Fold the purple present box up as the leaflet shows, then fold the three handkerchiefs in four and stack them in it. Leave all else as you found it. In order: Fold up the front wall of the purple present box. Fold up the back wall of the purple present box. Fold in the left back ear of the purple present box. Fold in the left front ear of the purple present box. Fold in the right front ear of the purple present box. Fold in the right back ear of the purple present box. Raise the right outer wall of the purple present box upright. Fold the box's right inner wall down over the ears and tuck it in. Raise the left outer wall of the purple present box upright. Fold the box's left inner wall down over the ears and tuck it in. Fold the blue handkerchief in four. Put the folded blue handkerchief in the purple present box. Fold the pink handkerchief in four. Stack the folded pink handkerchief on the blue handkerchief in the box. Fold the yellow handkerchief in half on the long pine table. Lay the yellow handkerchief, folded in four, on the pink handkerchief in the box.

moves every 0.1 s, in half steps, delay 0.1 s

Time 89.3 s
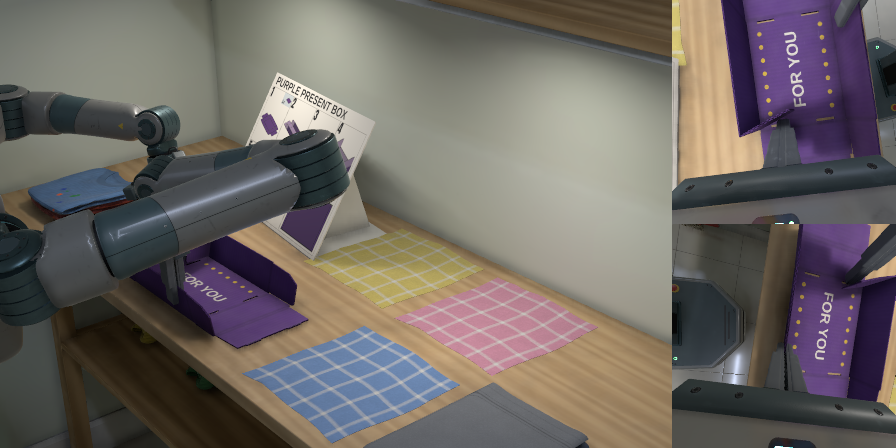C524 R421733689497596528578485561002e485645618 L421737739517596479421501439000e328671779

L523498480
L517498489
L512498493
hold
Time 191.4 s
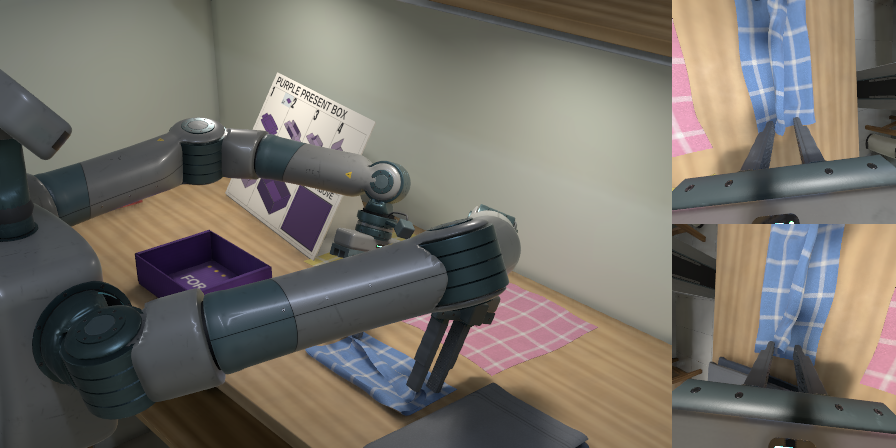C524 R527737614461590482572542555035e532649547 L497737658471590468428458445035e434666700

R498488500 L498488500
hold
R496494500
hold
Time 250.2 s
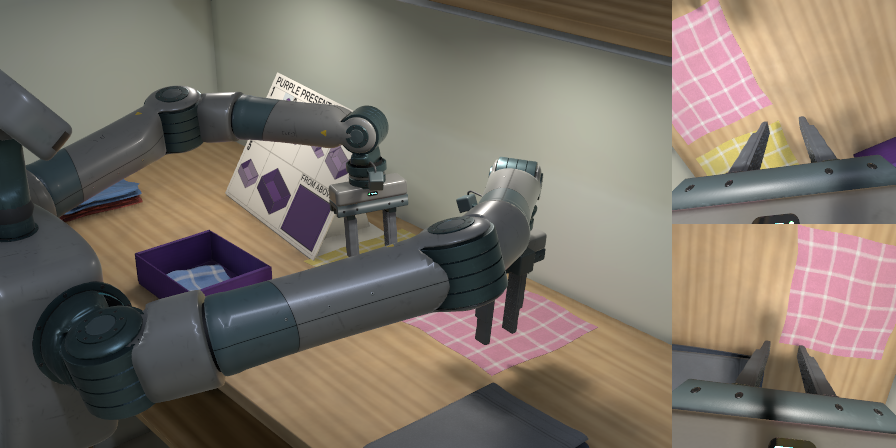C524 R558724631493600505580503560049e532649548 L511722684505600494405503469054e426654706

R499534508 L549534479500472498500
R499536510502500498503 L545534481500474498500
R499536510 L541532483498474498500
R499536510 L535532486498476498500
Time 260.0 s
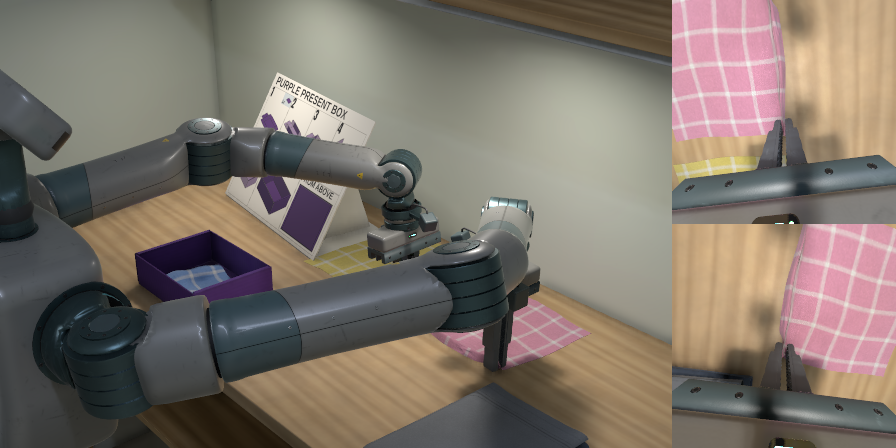C524 R558740635497600509580497560008e533658549 L527740678507600494420502440007e438665696

hold
R498500498500500500497
hold
hold
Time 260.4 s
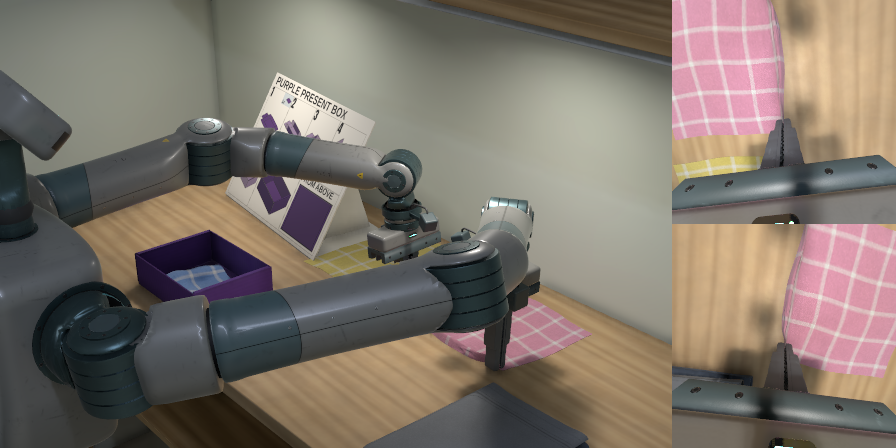C524 R558740635497600509580497560002e533658549 L527740678507600494420502440002e438665696

R498500500
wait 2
R488492495498500502500 L488492495498500502500
R477484490498500504500 L475484490
R465480484 L465480484498500504500
R457478481e501480482 L457478481498500502500
R448482475 L446482478
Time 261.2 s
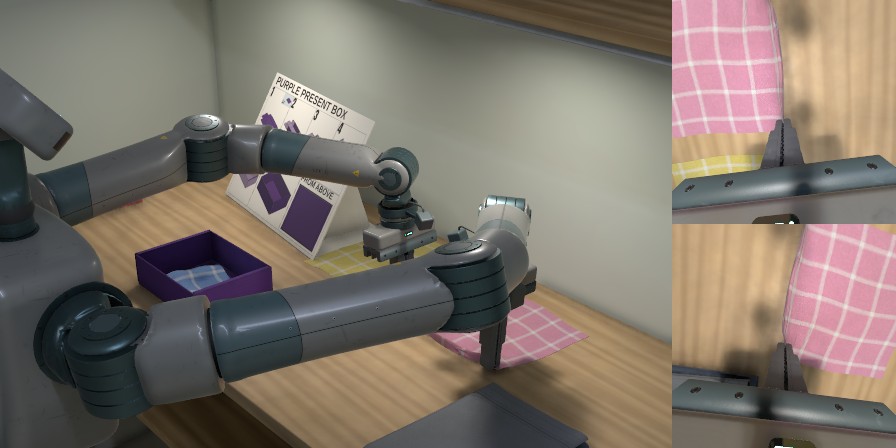C524 R555738633495600508580499560002e533657548 L524738676506600494420501440002e436664697

R440486472 L440486472
R432488467 L430490467
R423490461 L423492459
R415490456 L415492456e456482537
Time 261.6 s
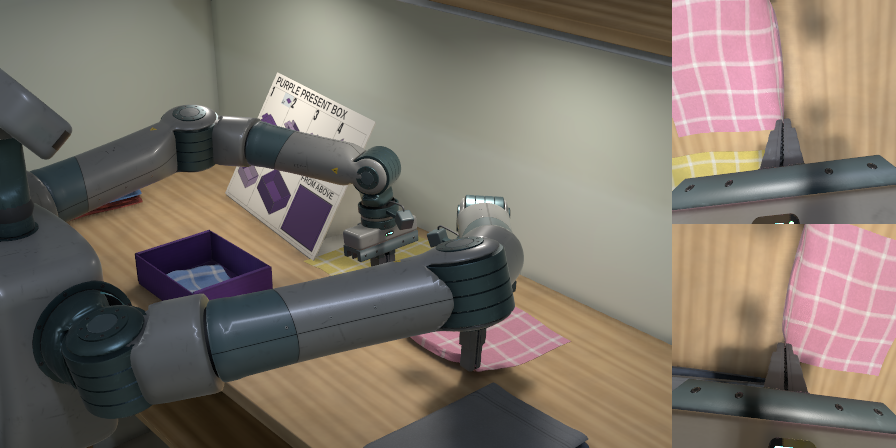C524 R546736629496600508580499560002e534653542 L515736672506600493420501439002e431661703

R410492450 L408492450e456480535
R408492448 L404492448
R406494444 L404492444
R406494444e497488458 L404494444
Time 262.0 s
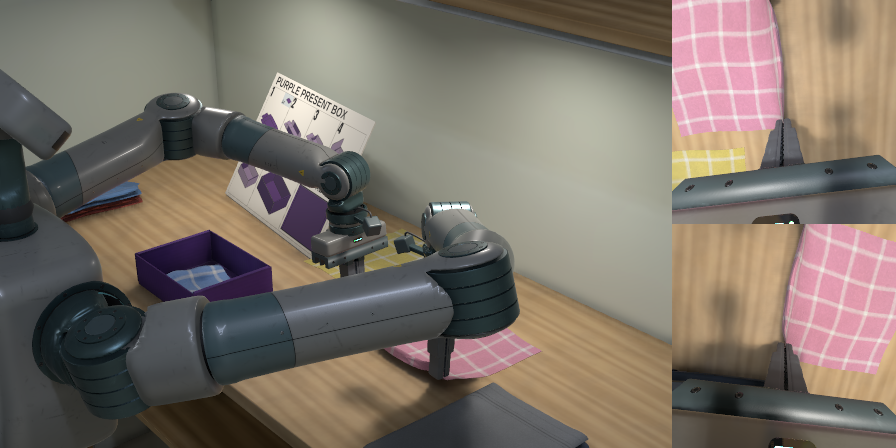C524 R532735621496600508580498560002e534651533 L501735664506600494420501439002e423657709

R408494442e495486460 L408494442
R414494444 L414494444
R420494445 L418494445
R428494449 L426494449
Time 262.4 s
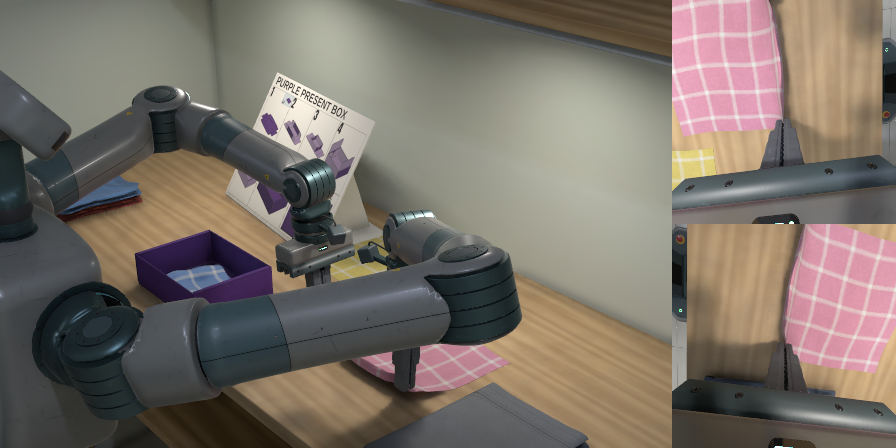C524 R518735612496600508580498560002e533648525 L487735655506600493420501439002e418655713

R435494454 L435494452
R443496460 L443496458e494488502
R449496463 L449496463
R456496467 L454496467
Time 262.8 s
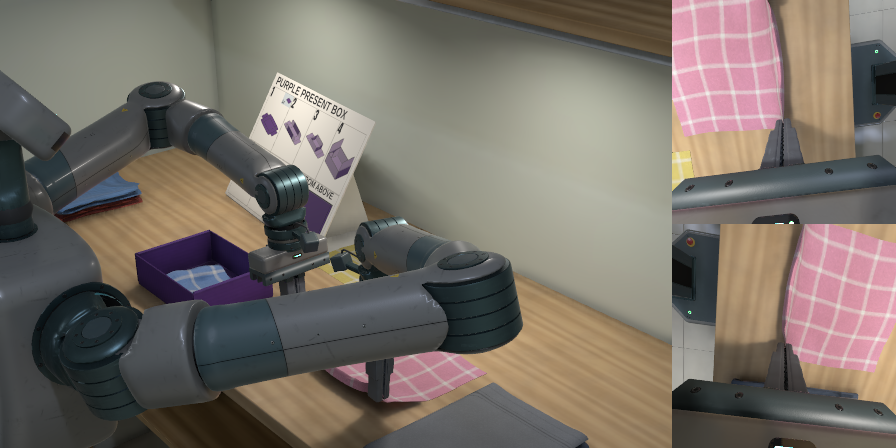C524 R508734605495600508580499560002e532648520 L477734648506600493420500439002e416653714

R460496471 L460496471
R473496480 L473498480
L483498489
hold
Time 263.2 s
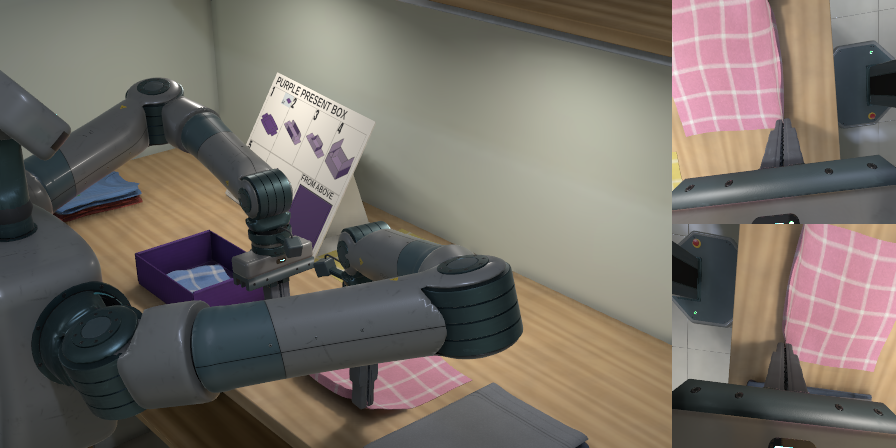C524 R503734601495600508580499560002e532647517 L471734644505600493420500439002e416652714

hold
hold
R502488504498500500500e499490508 L502488504
R509478507e497484510 L509476507
R515470511496500502500 L517468513498500502500
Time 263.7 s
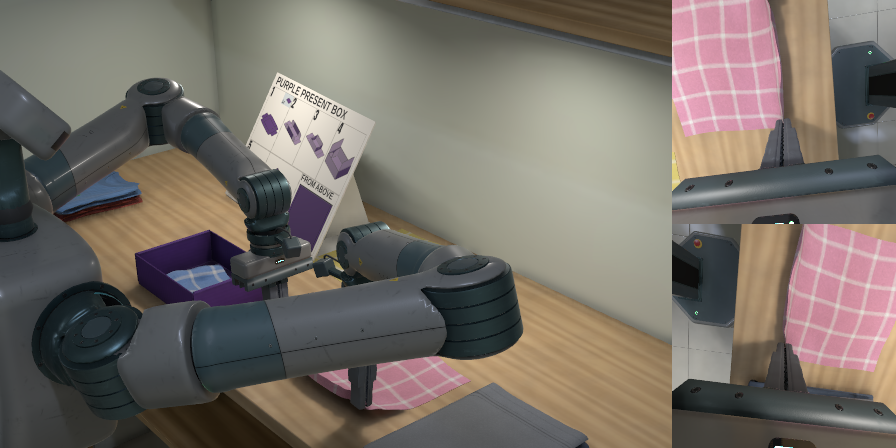C524 R503734600495600508580499560002e532647517 L471734643505600493420500440002e415652714

R521470515 L525464516
R529470520496500502500 L534466522
R538472526496500502500 L542468527498502502500
R548474531496500504500 L552472535
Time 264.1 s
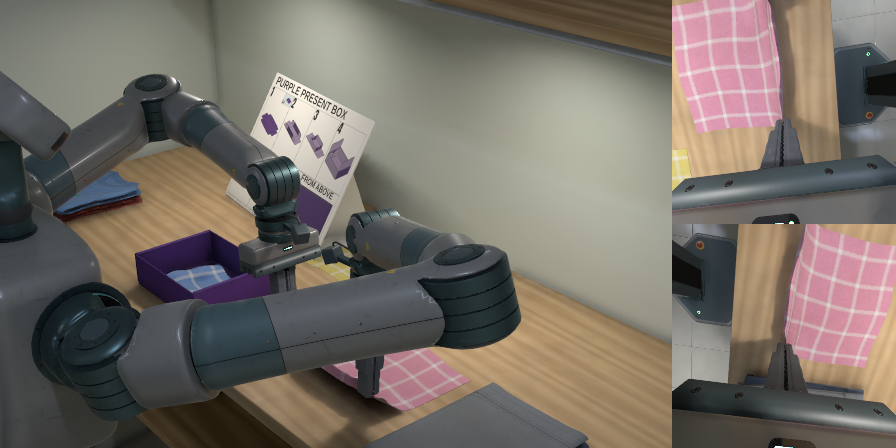C524 R506729603494600506580501560002e531644518 L474729646504600492420498440002e415650714

R557478536 L561476540498500504500
R563484540498500504500 L567482544496500504500
R567490544496500504500e505502542 L573488547496500504500
R571498545e505508548 L575498549496500504500
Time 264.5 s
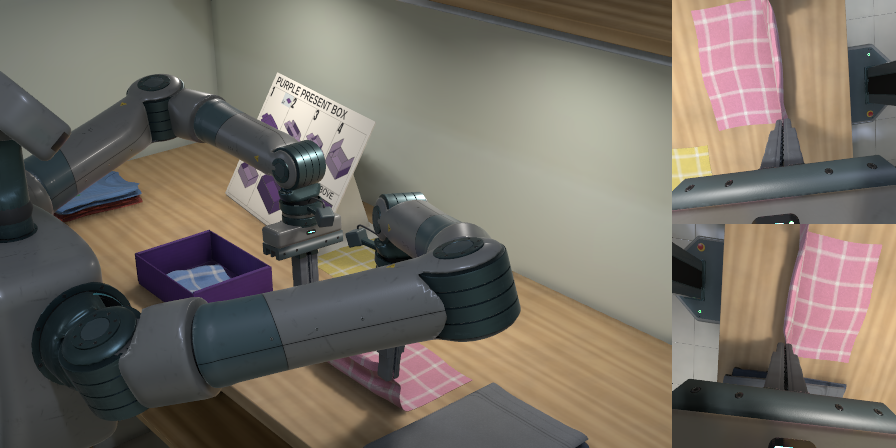C524 R515726608491600504580505560002e532644522 L484725652502600491420496440002e417650712

R571506545496502504500e505512552 L578508551
R567516544e506518554 L573520547498500504500
R563524540496500502500 L569528545498500502500
R554530534498500502500 L559534538498500502500
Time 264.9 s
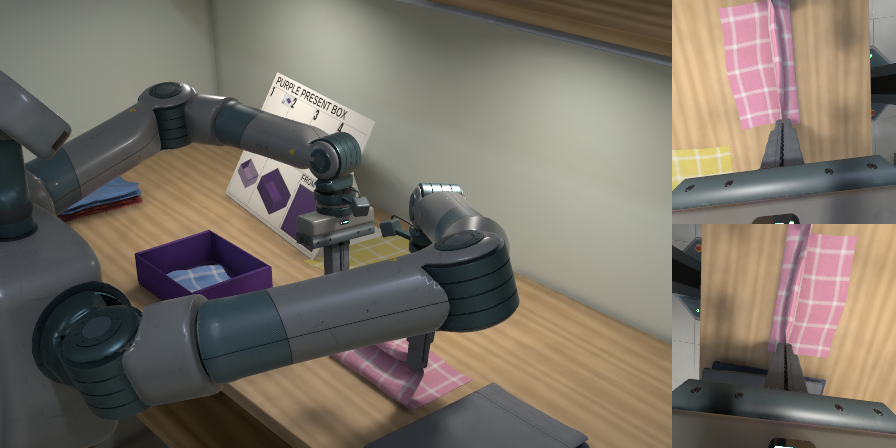C524 R525726614489599502580508560002e533646529 L494725658499599489420493440002e422653709

R544536527498500502500 L546538533498500502500
R531538520 L536542524
R523538514 L525540518
R515538511500500500500 L517540511
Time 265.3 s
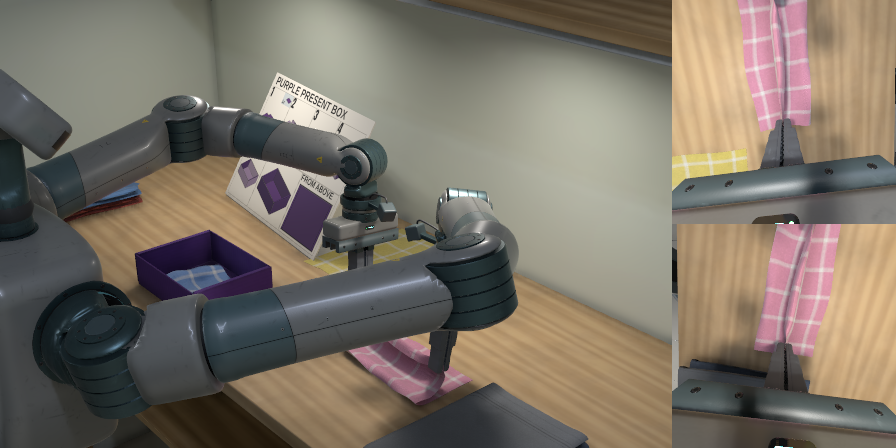C524 R534732620486599501579510560002e533650536 L505731665497599487420490440002e428658705

R511534507 L511536507500500500500
R504524504 L504526506
hold
R498504500 L498506502
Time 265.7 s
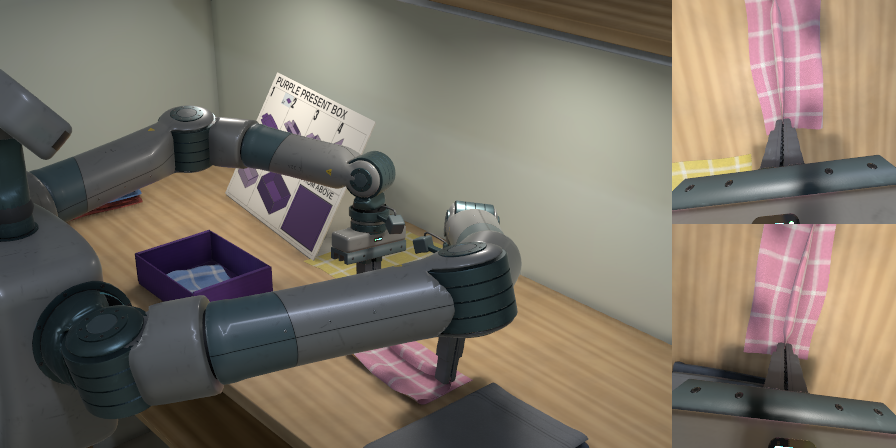C524 R536737621486599501579511560002e534653538 L507737666497599487420490440002e430662704

hold
R498500500498500500500
hold
L498498500
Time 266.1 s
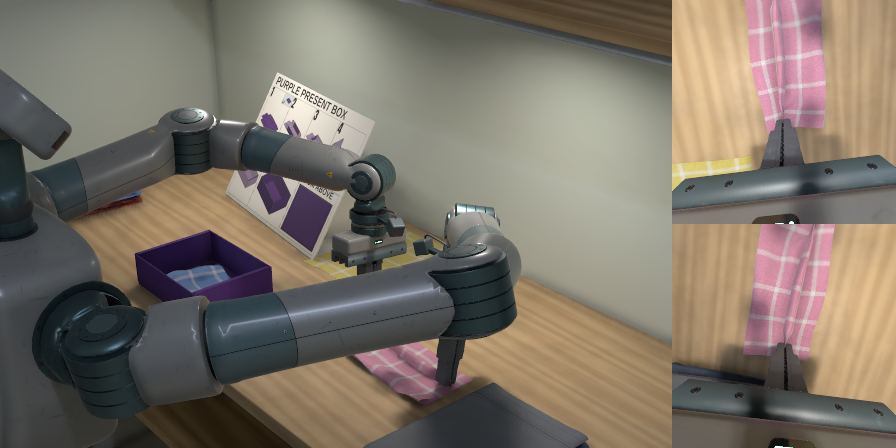C524 R537738622486599501579511560002e534654538 L508739667497599487420489440002e430663704

hold
hold
R498496498502500498500 L492496495502500498500
R498496500504500496500 L487496491502500496500
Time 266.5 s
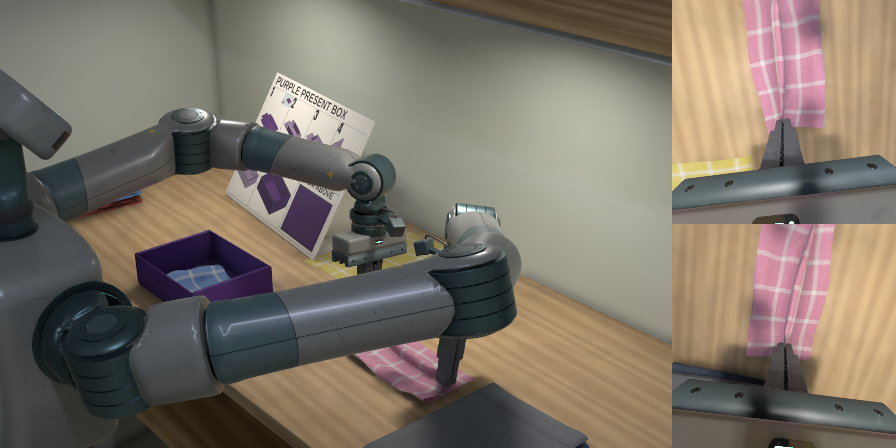C524 R537739622486599500579511560002e534654539 L508739667497599487420489440002e430663704

R502496502505500492500 L489498493504500494500
R506496506505500492511 L496498498505500492511
R513498511507500489500 L504498506507500491500
R515498515507500489517 L513498511507500489518
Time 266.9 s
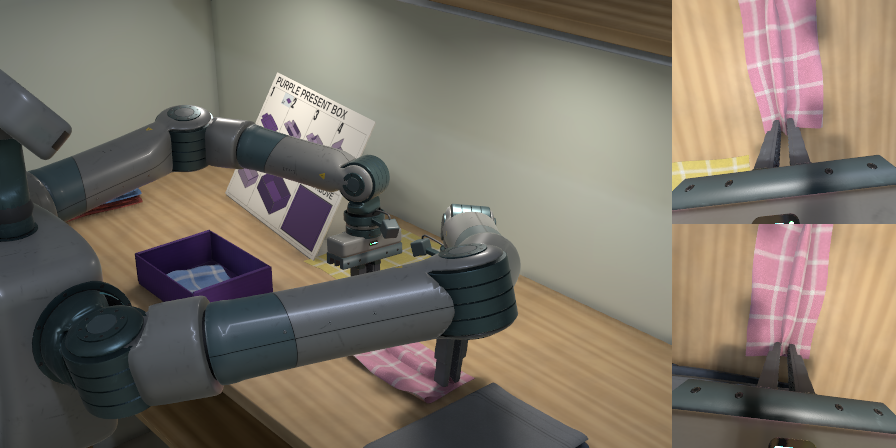C524 R537738622490599503580506560013e534653537 L507738666500599489420494440013e428662705

R519498517507500489500 L517498515507500489500e502494498
R519496517507500489518 L519498515507500489518e500492498
R519494517507500489500 L519496517507500489500
R519494515507500489518 L521494515507500489518
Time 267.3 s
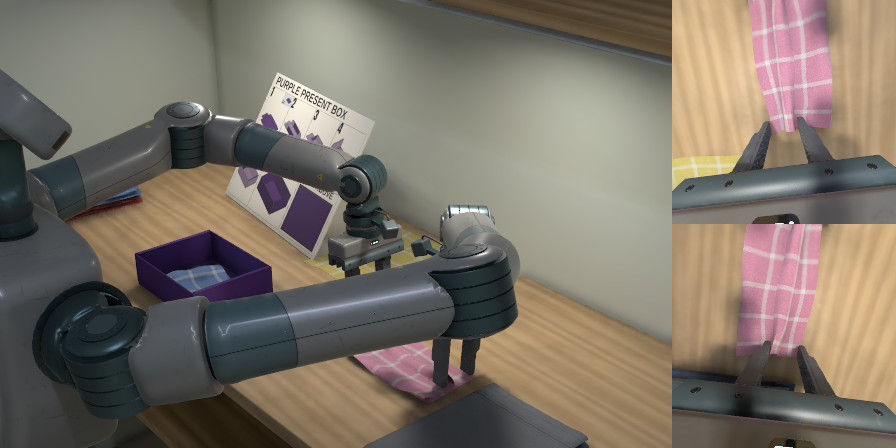C524 R540738624495600506580501560048e534653537 L509738668505600493420500440049e428660706

R513494511
hold
R502496504502500498500
L498498502
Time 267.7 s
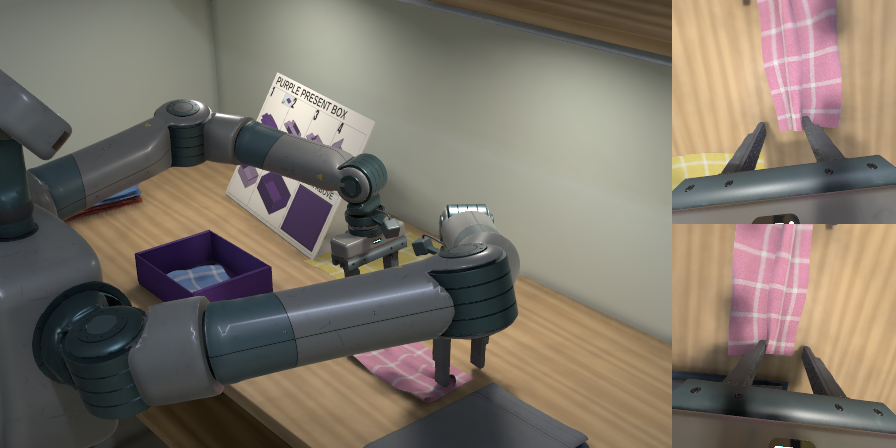C524 R543738626499600509580495560066e534653537 L512738670509600496420505440067e428659706

R498498500
hold
L498498500
hold
R494498498e498494504 L496498496500500498500
R486496495502500498500 L489496491502500496500
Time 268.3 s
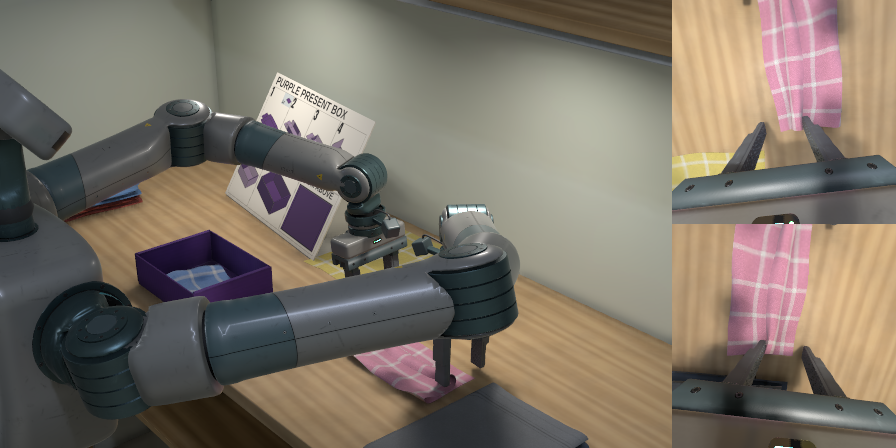C524 R543738626499600510580495560066e534653537 L512738670509599496420505440067e428659706

R479496491 L485496485
R475494488 L479496483
R479498487 L481500485
R483502489 L483502489
